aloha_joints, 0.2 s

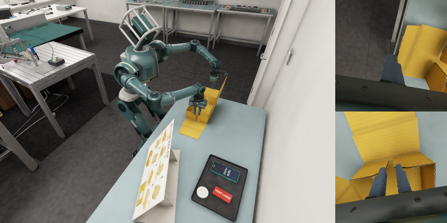R joints 85 26 -87 81 -95 89 -34, 526 -108 80, 2 1 -100, -100 1 -1, 20. L joints 94 44 -102 83 -87 81 -142, 531 263 73, 1 0 -100, 0 -100 0, 0. Torso joints 338. Base. Camera 781 -1046 926, -35 67 -66, 89 45 -1
[1.634, 0.770, -1.774, 1.449, -1.511, 1.416, -2.470, 0.00, 1.484, 0.448, -1.522, 1.415, -1.655, 1.554, -0.597, 0.18, 0.338, 0.000, 0.000, 0.000]

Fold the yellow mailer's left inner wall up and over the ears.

[1.640, 0.786, -1.790, 1.440, -1.498, 1.401, -2.499, 0.00, 1.473, 0.443, -1.530, 1.403, -1.658, 1.548, -0.604, 0.19, 0.336, 0.000, 0.000, 0.000]
